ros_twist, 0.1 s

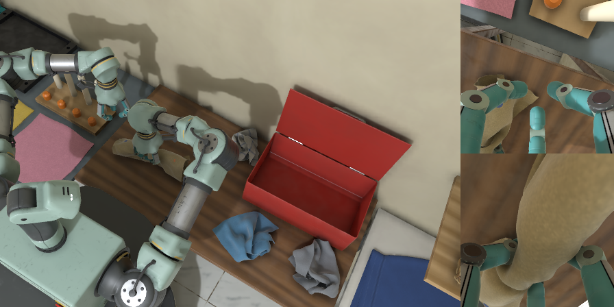R 436 53 53, 0 0 -100, -100 -10 0, 6, tips 0 -17 144, 9 3 143, -6 1 143. L 488 227 115, 0 0 -100, 65 76 0, 26, tips 0 21 147, 18 -10 147, -19 -10 147. Base. Camera -85 -412 1232, 49 18 -85, 49 -87 10

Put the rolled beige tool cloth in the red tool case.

right_twist: {linear: {x: 0.001, y: -0.001, z: 0.060}, angular: {x: 0.00, y: 0.00, z: 0.00}}
right_gripper: {position: 0.002}
right_thumb: {thumb_x: 0.000, thumb_y: 0.000, thumb_z: 0.000}
right_index: {index_x: 0.000, index_y: 0.000, index_z: 0.000}
right_middle: {middle_x: 0.000, middle_y: 0.000, middle_z: 0.000}
left_twist: {linear: {x: 0.000, y: 0.000, z: 0.000}, angular: {x: 0.00, y: 0.00, z: 0.00}}
left_gripper: {position: 0.026}
left_thumb: {thumb_x: 0.000, thumb_y: 0.000, thumb_z: 0.000}
left_index: {index_x: 0.000, index_y: 0.000, index_z: 0.000}
left_middle: {middle_x: 0.000, middle_y: 0.000, middle_z: 0.000}
cmd_vel: {linear: {x: 0.000, y: 0.000}, angular: {z: 0.00}}
